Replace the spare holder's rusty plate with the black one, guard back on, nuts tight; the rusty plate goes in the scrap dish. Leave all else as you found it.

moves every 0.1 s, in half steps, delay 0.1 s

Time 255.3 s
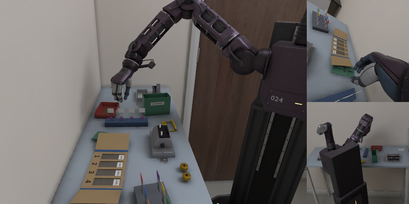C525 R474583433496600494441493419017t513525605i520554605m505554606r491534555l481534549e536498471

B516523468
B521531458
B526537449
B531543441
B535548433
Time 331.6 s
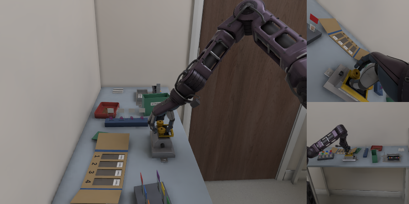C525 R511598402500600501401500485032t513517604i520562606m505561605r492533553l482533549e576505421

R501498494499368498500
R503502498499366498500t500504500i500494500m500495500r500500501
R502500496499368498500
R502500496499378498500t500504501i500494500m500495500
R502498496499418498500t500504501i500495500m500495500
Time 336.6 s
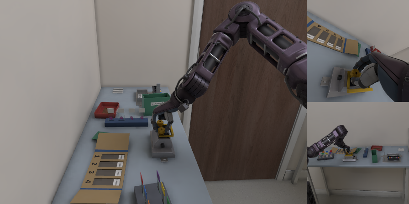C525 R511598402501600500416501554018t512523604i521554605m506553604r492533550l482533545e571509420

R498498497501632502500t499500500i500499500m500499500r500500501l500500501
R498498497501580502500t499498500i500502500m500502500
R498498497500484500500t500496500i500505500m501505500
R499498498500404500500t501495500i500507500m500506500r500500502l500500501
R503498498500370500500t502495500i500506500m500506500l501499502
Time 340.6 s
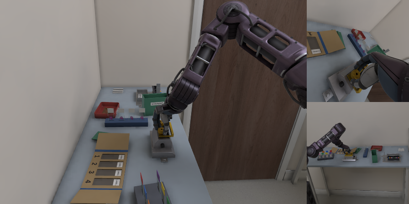C525 R511598402500600500444500583029t511518604i520560606m505559605r492534549l482533545e563509415

R500500496500366500500t501500500r500500503
R500500496500366500500
R499498498500368500500t500501500r500500502l500500501
R499498498500370500500r500500502l500500501
R498496497500368500500t500505500i500494500m500496500l500500502e440484457
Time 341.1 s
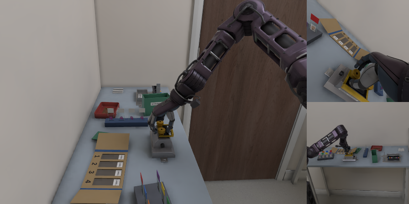C525 R511598402500600500401500485032t513517604i520562606m505561605r492534554l482533549e576506421

R500498496499366498500l500500501
R503500498499368498500i500494500m500496500
R503500498499368498500t500499500i500495500m500496500
R504500495499384498500t500497500i500499499m500496500
R502500496499468498500t500501500i500497499m500501500e489522505
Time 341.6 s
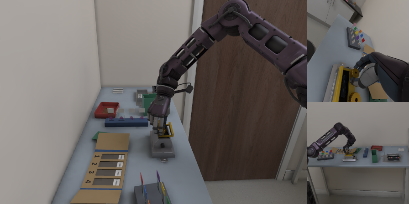C525 R511598402499600501471501404023t513521604i520557606m505556605r492534555l482533550e562508414

R502500496499562498500t501510498i499494498m500497499r500500499l500500499
R505496497498620501500t501519495i499490497m499494497r500500497l501500498
R505496497498632501500t502522493i498488497m499491497
R502496496498634501500t504520493i498488496l501500498
R501496494500634500500t504515496i498490498m500494498r500500499
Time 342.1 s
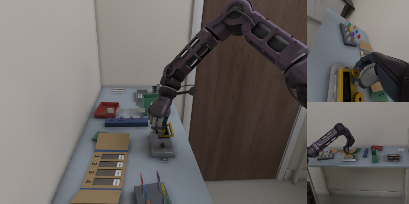C525 R511598402500600500437500422018t510523604i520555605m505553604r492534553l483533548e568506417

R501496494500634500500t502505499i500497499m500499499r500500501l500500501
R502496496500618500500t501499500i500502500m500503500
R502496496500534500500t501497500i500505500m500505500
R500498496500442500500t501497500i500505500m500505500
R498498497500384500500m500503500
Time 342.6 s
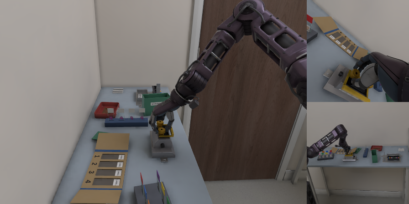C525 R511598402500600500400500501022t510521604i520556605m505556604r492534553l482533549e577506422

R501498497500368500500t500499500e452496471
R502498499502366499500
R503500498501368497500t502501500i500495500m501497501r500500502l500500501
R503500498499368498500
R503500498499378498500i500495500m501497501
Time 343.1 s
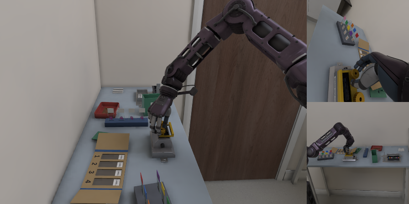C525 R511598402500600501451501413027t510519604i520559605m505558604r492534554l482533549e566507416

R503500498499418498500i499499500m500501500
Rt501506499i499496499m500498499
Rt502514497i499493498m499495498r500500498l500500498
Rt502521494i499489496m499491496
R502498499500500500500t502513497i499492498m500494498r500500497l501500498
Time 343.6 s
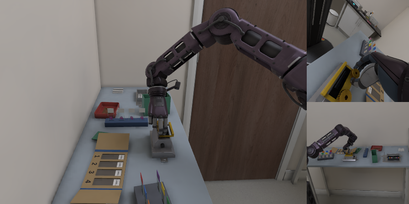C525 R511598401500600500507500400021t512522604i520555605m505555605r492534555l482533549e557514413

Rt501513497i499491498m500493498l501501498
Rr500500498
Rm500494498r500500498l500500498
Rt501514496i498491497r500500498l500500498
hold
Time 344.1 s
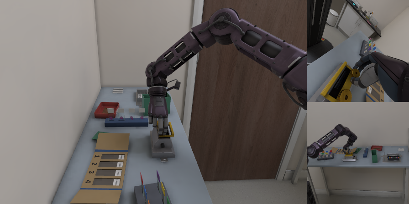C525 R511598401500600500507500400019t512523604i521555606m505554605r492534552l483533546e556514413

Rt501515495m500493497r499500498l500500498
Rt501516495r499500498l500501498
Ri499490497
Rr500501498
hold
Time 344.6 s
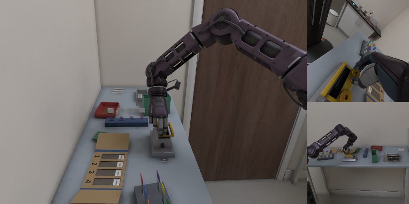C525 R511598402500600500507500400019t512523604i520555605m505554605r491534549l482534543e556514413

Rt502517495i498490497l500501499
Rm499492497r500501499
Ri498489497
Rt502518494
hold
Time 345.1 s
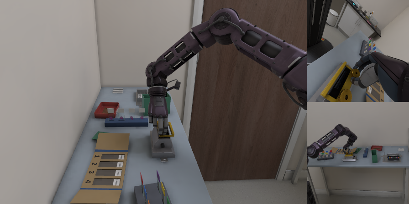C525 R511598402500600500507500400019t512523604i520555605m505554605r492536547l482535542e556514413

Rt502519494i498489496r500501500
Ri498488496
hold
Rt502520493m500491496
hold
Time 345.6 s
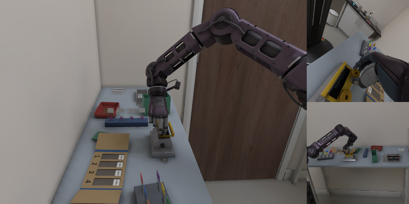C525 R511598402500600500507500400018t512523604i521554605m505554605r492536547l482535542e556514413

hold
hold
hold
hold
hold
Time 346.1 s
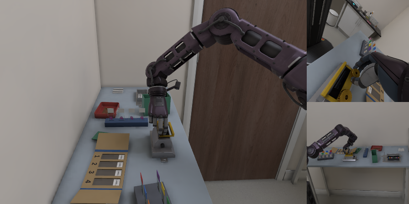C525 R511598402500600500507500400018t512523604i521554605m505554605r492536547l482535542e556514413

hold
hold
hold
R501498497500530500500t503527489i497484494m500488495
R501498497500560500500t503528488i497483493m500487494
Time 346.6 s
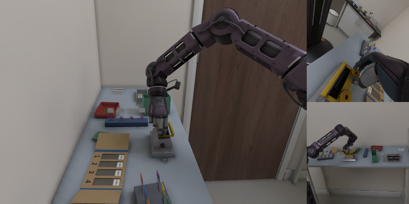C525 R511598402500600500507500400018t512523604i521554605m505554605r492536547l482535542e556514413

R503498498501580502500t504530487i496481493m500486494
R502498496501582502500
R501498497500582500500
R501498497500580500500t507531486
R501498497500578500500
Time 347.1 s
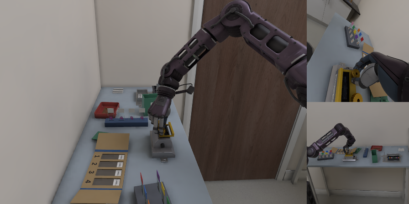C525 R511598401500600500449500414018t510523604i519553605m506553605r492536547l482535542e566507417

R502498499501578502500
R500498500501580502500
R499498498500580500500
R499498498500580500500
R501498497500580500500t510531486i498483493m498485493
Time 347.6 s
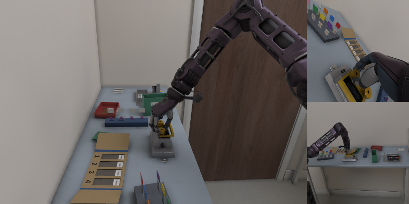C525 R511598401500600500406500465017t509523604i519553605m506554605r492536547l482535542e574504419

R500498500503580501500
R500498500503578501500
R502498499503560501500
R502498499500542500500t513531486m500484493
R502498499500530500500
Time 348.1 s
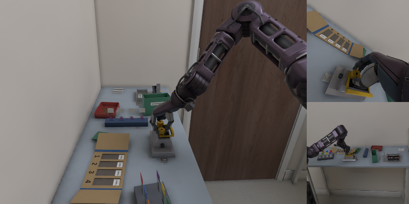C525 R511598401500600500404500527016t507524603i521552605m505554605r492536547l482535542e575508422

R502498499500528500500
R501498497500492500500t515531486i496483493m498483492
hold
R503498498t517532485
hold
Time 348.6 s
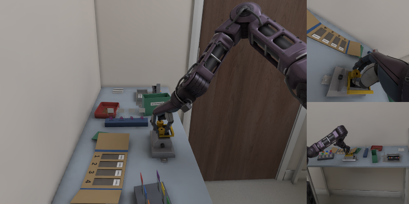C525 R511598401500600500406500534016t508524604i522551605m504554605r492536547l482535542e575509423

hold
Rt509520493i496489496m501491496
Rt501503499i499498499m501499499
Rt499498500i500501500m500502500
Rt500496500i500503500m500503500
Rt501493500i500508500m500507500r500499501l500499501
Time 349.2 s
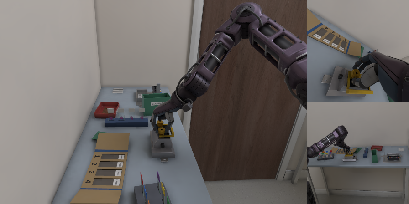C525 R511598401500600500406500533020t508522604i523554606m504555605r492536547l482535542e575509423

Rt503492501i500510500m501509500r500500503l500499503
Rt503495501i498507500r500499504l500498505
Rt503499501i498502500m501502500r500497504l500500504
Rt502501500m501499500r500498504l500500502
Ri499499500m501498500r500499504l500500501
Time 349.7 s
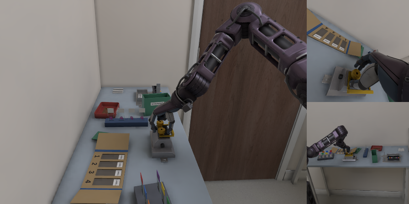C525 R511598401500600500406500533035t512516605i521563606m505564605r492534552l482534547e575509423

Rl500500501
Rr500500502
Rl500500501
R499498498l501499502
R500486500
R501468502e510468486
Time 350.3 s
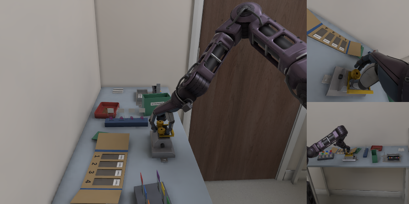C525 R511598401500600500406500534033t512517604i520562606m505562605r492534555l482533549e575509423

R501464516500494500500e519464486
R498474534500484500500e523470491
R497488552500476500500
R496496561502472499500
R497508552502478499500
